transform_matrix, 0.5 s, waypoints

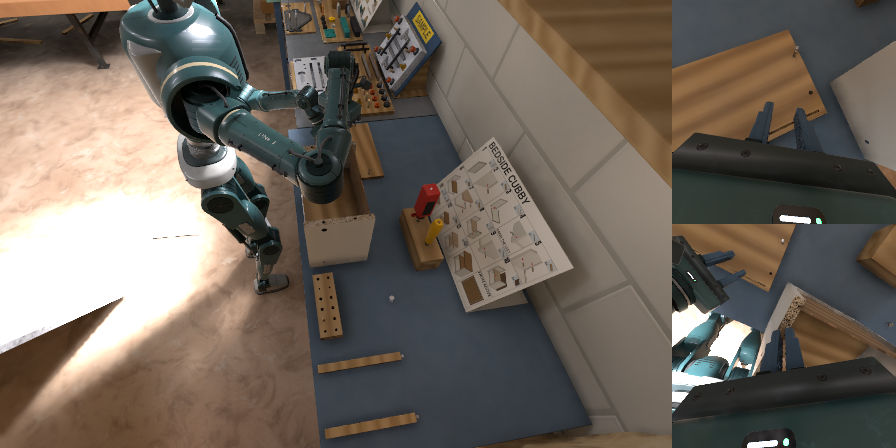R 359 -226 1092, 0 -1 -100, 48 -88 1, 6. L 413 -93 904, 40 -41 -82, -73 -69 -1, 30. Base. Camera 110 -866 1712, 19 50 -85, 94 -34 1
right matrix: 0.877 0.480 0.002 0.359 0.480 -0.877 -0.012 -0.226 -0.004 0.012 -1.000 1.092; gripper: 0.006
left matrix: 0.559 -0.728 0.397 0.413 -0.601 -0.686 -0.410 -0.093 0.571 -0.009 -0.821 0.904; gripper: 0.030
base: 0.000 0.000 0.000

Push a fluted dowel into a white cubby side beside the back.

right matrix: 0.877 0.480 0.002 0.359 0.480 -0.877 -0.011 -0.226 -0.004 0.011 -1.000 1.079; gripper: 0.000
